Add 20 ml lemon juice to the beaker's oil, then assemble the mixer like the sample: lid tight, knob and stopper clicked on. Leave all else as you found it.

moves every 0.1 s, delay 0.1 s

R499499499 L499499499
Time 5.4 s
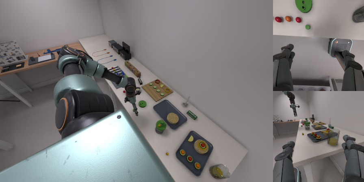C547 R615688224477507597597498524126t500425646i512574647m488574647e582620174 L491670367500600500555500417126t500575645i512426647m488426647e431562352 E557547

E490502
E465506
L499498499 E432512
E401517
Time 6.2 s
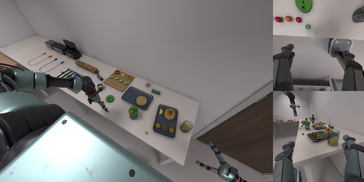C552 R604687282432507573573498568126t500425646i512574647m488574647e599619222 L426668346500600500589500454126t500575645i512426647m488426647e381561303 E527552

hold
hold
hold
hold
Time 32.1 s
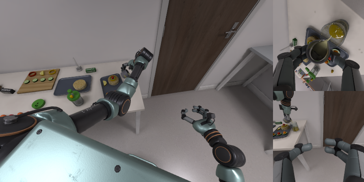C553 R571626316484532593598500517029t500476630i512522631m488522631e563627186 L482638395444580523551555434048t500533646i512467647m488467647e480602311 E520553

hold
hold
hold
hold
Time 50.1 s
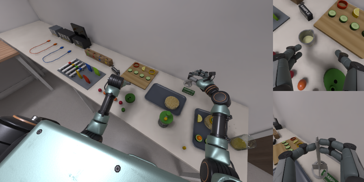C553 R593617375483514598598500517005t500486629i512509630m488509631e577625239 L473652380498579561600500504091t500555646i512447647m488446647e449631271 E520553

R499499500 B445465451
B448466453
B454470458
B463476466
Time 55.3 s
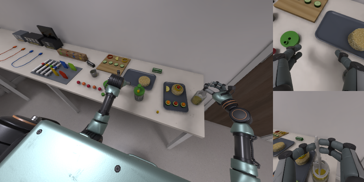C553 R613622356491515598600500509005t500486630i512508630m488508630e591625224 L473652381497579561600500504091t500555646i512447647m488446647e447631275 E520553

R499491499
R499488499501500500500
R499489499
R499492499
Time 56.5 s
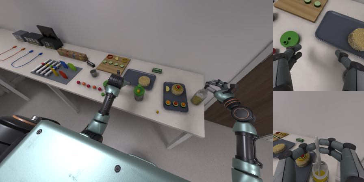C553 R612618356491514599600500509005t500486630i512508630m488508630e592625224 L473652381497579561600500504091t500555646i512447647m488446647e447631275 E520553

hold
hold
R499499499500500501500
R499501499
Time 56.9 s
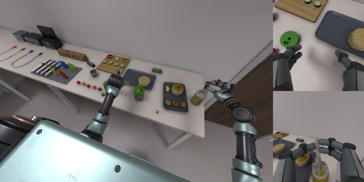C553 R612618356491514599600500509005t500486630i512508630m488508630e592625224 L473652381497579561600500504091t500555646i512447647m488446647e447631275 E520553

R499503499499500501500t500506496m500497498
R500504499
R500503499
R499503499
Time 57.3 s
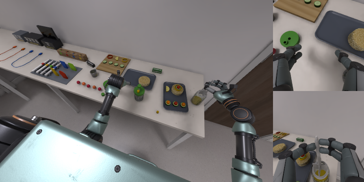C553 R612619356491515598600502509005t500486630i512508631m488509630e591625224 L473652381497579561600500504091t500555646i512447647m488446647e447631275 E520553

R499504499
R499504499
R500504499
R499504499500500501500
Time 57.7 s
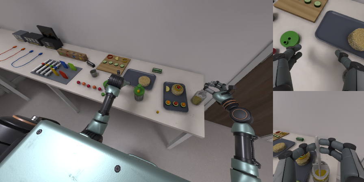C553 R612621356491515598600502509005t500486629i512508631m488509630e591625224 L473652381497579561600500504091t500555646i512447647m488446647e447631275 E520553

R499503499
R499501499
hold
hold
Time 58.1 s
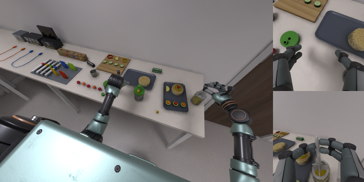C553 R612623356491515598600503509005t500486629i512508631m488509630e590625224 L473652381497579561600500504091t500555646i512447647m488446647e447631275 E520553

hold
R500507500
R500515500
R499525499
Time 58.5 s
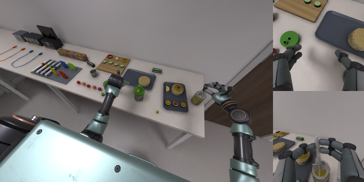C553 R612624356491515598600502509005t500486629i512508631m488509630e590626224 L473652381497579561600500504091t500555646i512447647m488446647e447631275 E520553

R499530499
R500531499
R500526499
R499519499
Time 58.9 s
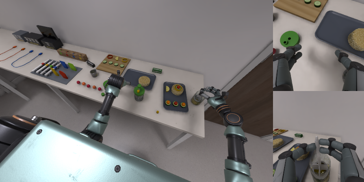C553 R612635356491515598600503509005t500486629i512508631m488509630e587627225 L473652381497579561600500504091t500555646i512447647m488446647e447631275 E520553

R499513499
R500508499
R500507499
hold
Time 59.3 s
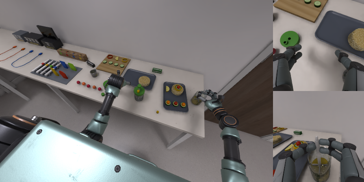C553 R612642356491515598600503509005t500486629i512508631m488509630e586627225 L473652381497579561600500504091t500555646i512447647m488446647e447631275 E520553

hold
hold
hold
hold
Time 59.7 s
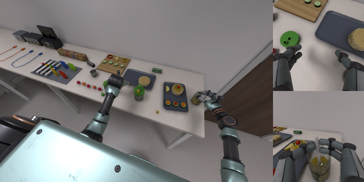C553 R612643356491515598600503509005t500486629i512508631m488509630e585627226 L473652381497579561600500504091t500555646i512447647m488446647e447631275 E520553

Rt500503498i500497498m500498499
Rt500501500i500499500m500499500
Rt500499500i500501500m500501500
Rt500498500i500503500m500502500
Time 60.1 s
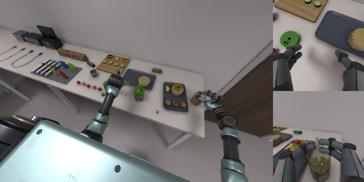C553 R612643356491515598600503509006t500486630i512509631m488509631e585627226 L473652381497579561600500504091t500555646i512447647m488446647e447631275 E520553

Rt500496500i500504500m500504500
Rt500496500i500506500m500506500
hold
Rt500500499i500504500
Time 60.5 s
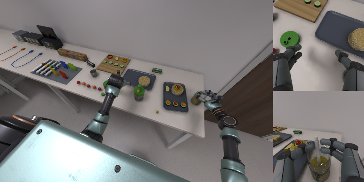C553 R612643356491515598600503509013t500482630i512512631m488513631e585627226 L473652381497579561600500504091t500555646i512447647m488446647e447631275 E520553

hold
Rt500501500
Rt500501500
hold
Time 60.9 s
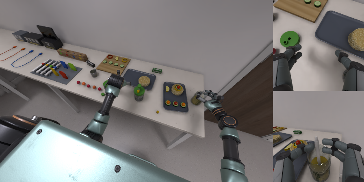C553 R612643356491515598600503509017t500482629i512516631m488516631e585627226 L473652381497579561600500504091t500555646i512447647m488446647e447631275 E520553

hold
hold
hold
hold
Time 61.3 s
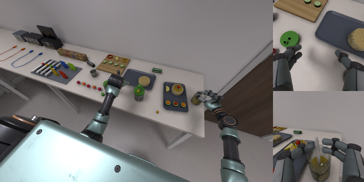C553 R612643356491515598600503509016t500483629i512516631m488516631e585627226 L473652381497579561600500504091t500555646i512447647m488446647e447631275 E520553

hold
hold
hold
hold
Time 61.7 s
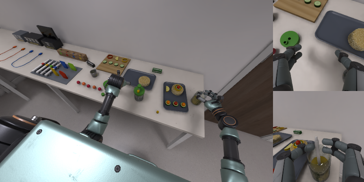C553 R612643356491515598600503509016t500483629i512516631m488516631e585627226 L473652381497579561600500504091t500555646i512447647m488446647e447631275 E520553

hold
hold
hold
hold
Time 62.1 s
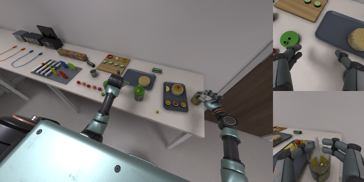C553 R612643356491515598600503509016t500483629i512516631m488516631e585627226 L473652381497579561600500504091t500555646i512447647m488446647e447631275 E520553

hold
hold
hold
hold
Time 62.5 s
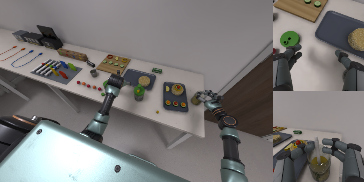C553 R612643356491515598600503509016t500483629i512516631m488516631e585627226 L473652381497579561600500504091t500555646i512447647m488446647e447631275 E520553

hold
hold
hold
hold
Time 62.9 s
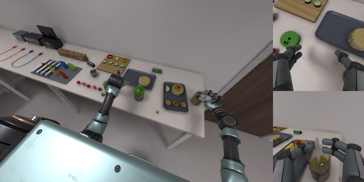C553 R612643356491515598600503509016t500483629i512516631m488516631e585627226 L473652381497579561600500504091t500555646i512447647m488446647e447631275 E520553

Rt500500501m500501501
Rt500492508i500508507m500508507
Rt500476516i500526516m500527516
Rt500454516i500541516m500541516
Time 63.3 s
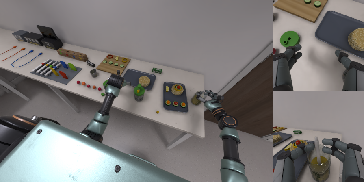C553 R612643356491515598600503509019t500481631i512518632m488517632e585627226 L473652381497579561600500504091t500555646i512447647m488446647e447631275 E520553

Rt500453509i500545509m500545509
Rt500466501m500531502
Rt500482497i500518498m500518498
Rt500493498i500510498m500510498
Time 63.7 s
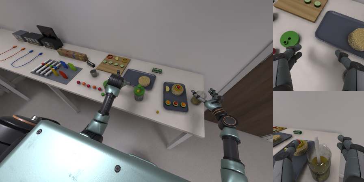C553 R612643356491515598600503509120t500429647i512567648m488567648e585627226 L473652381497579561600500504091t500555646i512447647m488446647e447631275 E520553

hold
hold
R500499494t500506500i500494500m500495500 L495499502497501500500
R501498488t500513500i500488500m500488500 L489498505494501500500
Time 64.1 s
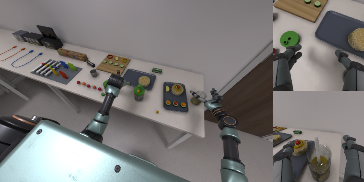C553 R612643356491515598600503509126t500425645i512574646m488574646e585627226 L473652381497579561600500504091t500555646i512447647m488446647e447631275 E520553

R501497481i500488500m500488500 L480497509489502500500
R500496478t500510500i500489500m500489500 L474497512485503500500
R500496481t500507500i500489500m500489500 L466496517481503501500
R500497487t500505500i500489500m500489500 L461496520477504501500
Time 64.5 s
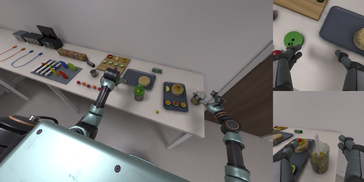C553 R613642348491515598600503509103t500439646i512559647m488560647e588627217 L464652385499588547600501500091t500555646i512447647m488446647e436624290 E520553

R500498493t500505500i500496500m500496500 L458495522475504500500
Rt500506500i500496500m500496500 L459495521476504500500
Rt500498500i500499500m500499500 L465496516480504500500
Rt500500501i500495500m500495500 L473497512484503500500
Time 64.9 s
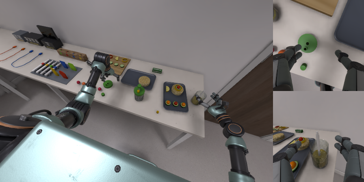C553 R613642346491515598600503509090t500445646i512552647m488552647e588627215 L450651392500598519600501495091t500555646i512447647m488446647e431613307 E520553

Rt500503500i500499500m500498500 L480497508489502500500
Rt500503500i500499500m500499500 L488498505493501501500
Rt500506499i500497500m500497500 L494498502
Rt500500499i500499500m500499500
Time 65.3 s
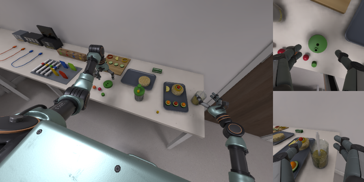C553 R613642346491515598600503509086t500447646i512550647m488549647e588627215 L441650396500600501600500492091t500555646i512447647m488446647e432603317 E520553

Rt500503500i500497500m500497500 L500499498500500500500
Rt500500499i500502500m500502500
Rt500501500
hold
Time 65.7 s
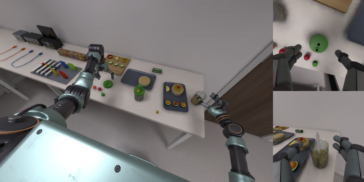C553 R613642346491515598600503509082t500449645i512548647m488548647e588627215 L441650396500600500600500491091t500555646i512447647m488446647e433602318 E520553

hold
L500506499
L500515498
R500499499 L500524498
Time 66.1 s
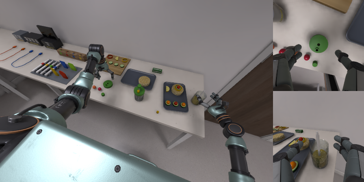C553 R613642346491515598600503509083t500449646i512550647m488550647e588627215 L441652396500600500600500492091t500555646i512447647m488446647e433603317 E520553

L500528498
L500528498
L500523499
L500517499
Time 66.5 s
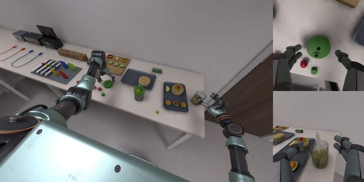C553 R613642346491515598600503509083t500449646i512550647m488550647e588627215 L441663396500600500600500491091t500555646i512447647m488446647e435604317 E520553

L500512499
L500506499
L500501499
hold
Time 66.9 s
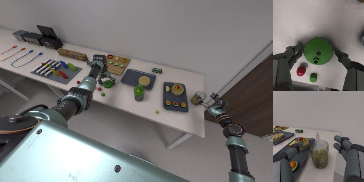C553 R613642346491515598600503509083t500449646i512550647m488550647e588627215 L441668396500600500600500491091t500555646i512447647m488446647e435604317 E520553

hold
hold
hold
hold
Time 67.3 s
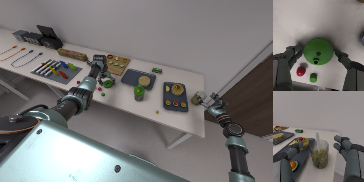C553 R613642346491515598600503509083t500449646i512550647m488550647e588627215 L441668396500600500600500491091t500555646i512447647m488446647e435604317 E520553

hold
hold
hold
hold
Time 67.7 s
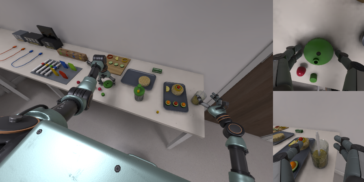C553 R613642346491515598600503509083t500449646i512550647m488550647e588627215 L441668396500600500600500491091t500555646i512447647m488446647e435604317 E520553

hold
hold
hold
hold
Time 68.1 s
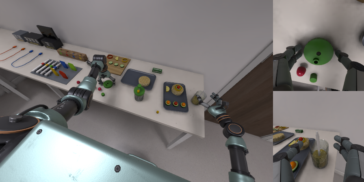C553 R613642346491515598600503509083t500449646i512550647m488550647e588627215 L441668396500600500600500491091t500555646i512447647m488446647e435604317 E520553

Lt500495500i500504500m500504500
hold
Li500504500m500504500
Lt500498500i500505500m500505500
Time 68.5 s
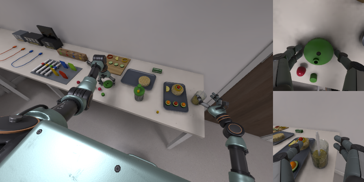C553 R613642346491515598600503509083t500449646i512550647m488550647e588627215 L441668396500600500600500491086t500551646i512449647m488449647e435604317 E520553

hold
Lt500498500i500505500m500505500
Lt500498500i500505500m500505500
Lt500497500i500505500m500505500
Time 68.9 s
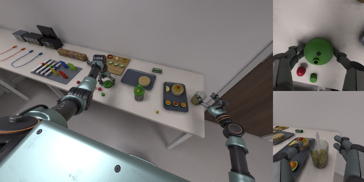C553 R613642346491515598600503509083t500449646i512550647m488550647e588627215 L441668396500600500600500491078t500549646i512454647m488454647e435604317 E520553

Lt500497500i500505500m500505500
Lt500497500i500505500m500505500
Lt500501500i500500499m500505500
Lt500495500i500504500
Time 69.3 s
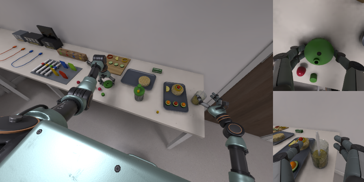C553 R613642346491515598600503509083t500449646i512550647m488550647e588627215 L441668396500600500600500491073t500548646i512458647m488458647e435604317 E520553

Lt500481498i500513498m500513498
Lt500467494i500523496m500521496
Lt500465492i500526495m500525495
Lt500464491i500528494m500527494
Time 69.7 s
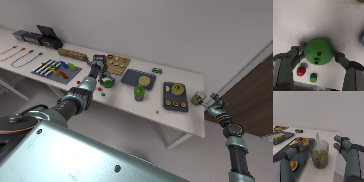C553 R613642346491515598600503509083t500449646i512550647m488550647e588627215 L441668396500600500600500491069t500545645i512459646m488460647e435604317 E520553

Lm500528494
Lt500465492
hold
hold
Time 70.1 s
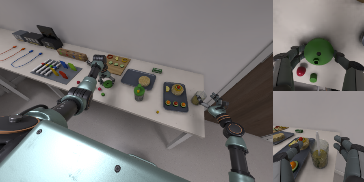C553 R613642346491515598600503509083t500449646i512550647m488550647e588627215 L441668396500600500600500491068t500544645i512459646m488460647e435604317 E520553

R503497495497498499500 L500492499
R505494490494496498500 L500484499
R503488485490494497500 L500474499
R497484482486492496500 L500469498
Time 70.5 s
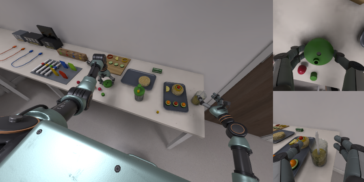C553 R614641344489519597599502511083t500449646i512550647m488550647e591625213 L441665396500600500600500491068t500544645i512459646m488460647e435604316 E520553

R482480484482489495500 L500465498
R467481487480488494500 L499467499
R457488493481490495500 L499473500
R457498499485492496500 L499483499
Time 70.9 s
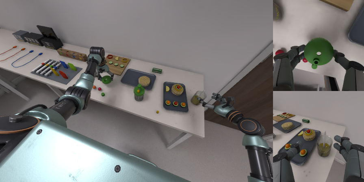C553 R607635338478542588597499525083t500449646i512550647m488550647e598622211 L441652396500600500600500491068t500544645i512459646m488460647e432603317 E520553

R463504501489494497500 L500491499
R475506501494496498500
R488504499497498499500
R496501499
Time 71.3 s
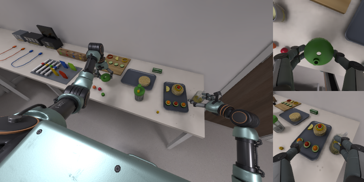C553 R592636338473557577594499533083t500449646i512550647m488550647e588627219 L441648396500600500600500491068t500544645i512459646m488460647e432602318 E520553

hold
hold
hold
B500496498
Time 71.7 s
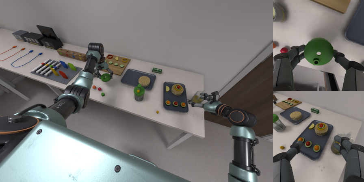C553 R592637338473558577594499534083t500449646i512550647m488550647e587627220 L441648396500600500600500491068t500544645i512459646m488460647e432602318 E520553

B502486494
B503472488
B505458482
B505446477
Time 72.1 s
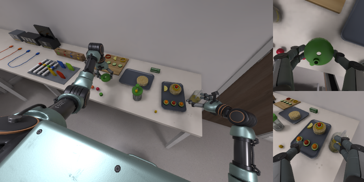C553 R593636338473558577594499534083t500449646i512550647m488550647e590627219 L442648396501600500600499492068t500544645i512459646m488460647e435602317 E520553

B506439475
B506435473
B507435472
B506440474
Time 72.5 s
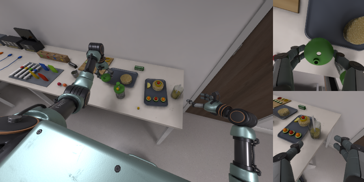C553 R592637338473558577594499534083t500449646i512550647m488550647e588627219 L441648396500600500600500491068t500544645i512459646m488460647e432602318 E520553

B505448477
B504457481
L497499499 B503470486
B502485493
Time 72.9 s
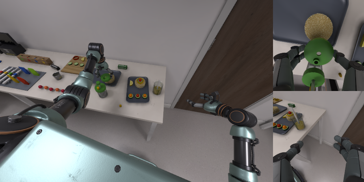C553 R591637338473557577594500534083t500449646i512550647m488550647e586627219 L440648396500600500600500491068t500544645i512459646m488460647e431602318 E520553

hold
hold
hold
hold
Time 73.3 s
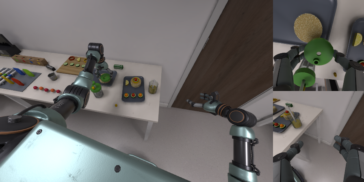C553 R592636338473558577594499534083t500449646i512550647m488550647e588627219 L441648396500600500600500492068t500544645i512459646m488460647e433602318 E520553

hold
hold
hold
hold
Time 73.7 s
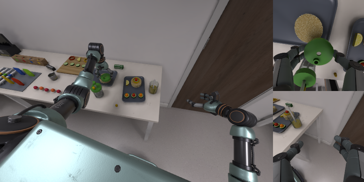C553 R591637338473558577594499534083t500449646i512550647m488550647e587627220 L441648396500600500600500491068t500544645i512459646m488460647e432602318 E520553

hold
hold
R493502504502498501500 L505498498500503500500
R484505510504495502500 L510497498500507500500
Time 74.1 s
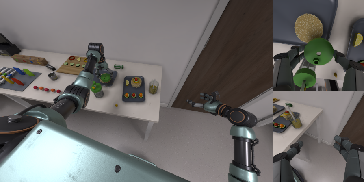C553 R592637338473558577594499534083t500449646i512550647m488550647e588627219 L441648396500600500600500491068t500544645i512459646m488460647e432602318 E520553

R471510518506491504500 L518497498500512500500
R462512524507488505500 L523496498500516500500
R455516528509486506500 L531495497500522500500
R453516530510486507500 L537493497500526500500
